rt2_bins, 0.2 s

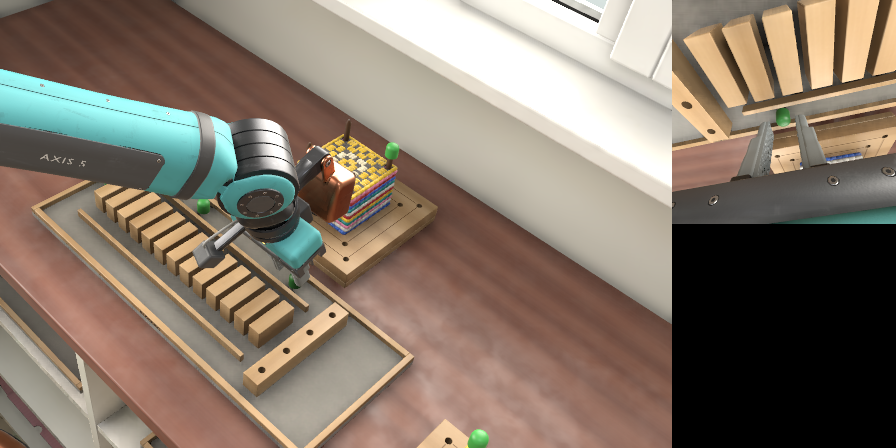R 541 -315 848, 34 -5 -94, 15 99 0, 27. Camera -34 -667 1593, 64 33 -70, 55 -83 11

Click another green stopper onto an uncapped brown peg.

0 132 127 118 128 128 126 193
